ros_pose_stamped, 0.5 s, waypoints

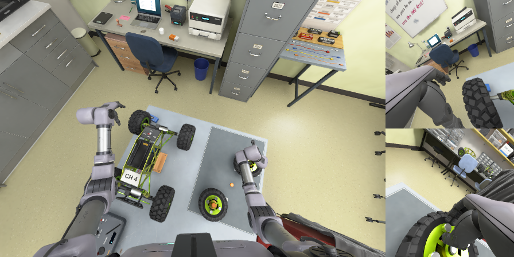R 316 -444 861, 0 1 -100, -35 -94 -1, 24, tips 13 27 124, 22 66 125, 5 66 126, -11 40 63, -27 38 58. L 593 424 1073, 0 0 -100, -100 0 0, 96, tips 15 12 123, 26 -105 124, 5 -106 125, -16 -106 122, -40 -102 103. Base. Camera 216 -2 1773, 36 -1 -93, -4 -100 0
right_pose: {position: {x: 0.3161, y: -0.4439, z: 0.8608}, orientation: {x: -0.984, y: 0.179, z: 0.000, w: 0.003}}
right_gripper: {position: 0.0240}
right_thumb: {thumb_x: 0.0133, thumb_y: 0.0274, thumb_z: 0.1243}
right_index: {index_x: 0.0222, index_y: 0.0664, index_z: 0.1252}
right_middle: {middle_x: 0.0050, middle_y: 0.0663, middle_z: 0.1255}
right_ring: {ring_x: -0.0114, ring_y: 0.0399, ring_z: 0.0631}
right_little: {little_x: -0.0271, little_y: 0.0379, little_z: 0.0575}
left_pose: {position: {x: 0.5928, y: 0.4240, z: 1.0729}, orientation: {x: -0.707, y: 0.707, z: 0.000, w: 0.000}}
left_gripper: {position: 0.0960}
left_thumb: {thumb_x: 0.0150, thumb_y: 0.0120, thumb_z: 0.1231}
left_index: {index_x: 0.0259, index_y: -0.1054, index_z: 0.1244}
left_middle: {middle_x: 0.0050, middle_y: -0.1062, middle_z: 0.1253}
left_ring: {ring_x: -0.0161, ring_y: -0.1063, ring_z: 0.1217}
left_little: {little_x: -0.0397, little_y: -0.1020, little_z: 0.1032}
base: {forward: 0.0000, left: 0.0000, turn_left: 0.000}

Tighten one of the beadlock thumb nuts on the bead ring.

right_pose: {position: {x: 0.3300, y: -0.4105, z: 0.8777}, orientation: {x: -0.995, y: -0.099, z: -0.002, w: 0.002}}
right_gripper: {position: 0.0254}
right_thumb: {thumb_x: 0.0138, thumb_y: 0.0266, thumb_z: 0.1243}
right_index: {index_x: 0.0220, index_y: 0.0673, index_z: 0.1251}
right_middle: {middle_x: 0.0050, middle_y: 0.0669, middle_z: 0.1255}
right_ring: {ring_x: -0.0114, ring_y: 0.0399, ring_z: 0.0662}
right_little: {little_x: -0.0272, little_y: 0.0379, little_z: 0.0593}
left_pose: {position: {x: 0.5925, y: 0.4240, z: 1.0728}, orientation: {x: -0.707, y: 0.707, z: 0.000, w: 0.000}}
base: {forward: 0.0001, left: -0.0001, turn_left: 0.000}
